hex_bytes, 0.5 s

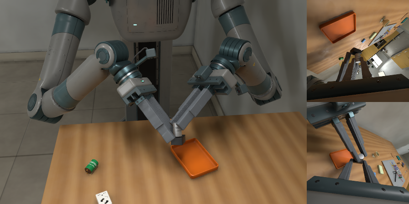R 45 512 556, 59 57 -57, -30 -49 -82, 39. L 63 481 565, -62 42 -67, 47 -49 -74, 19. Camera 615, 0 59 80, 100 0 0

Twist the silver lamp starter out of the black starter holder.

7FE8007FF80B8007FCFFF7C08047C08667F9854FFF
